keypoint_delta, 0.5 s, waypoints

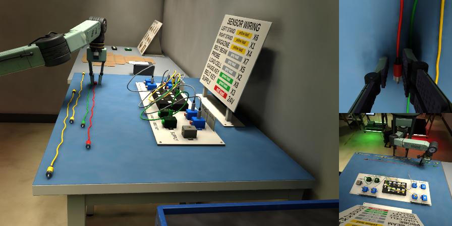R -301 375 1479, 0 100 0, -99 0 -16, 20. Base. Camera 397, 3 32 95, 100 -9 0

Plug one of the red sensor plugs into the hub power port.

R505504478494497537494497540 B500500500
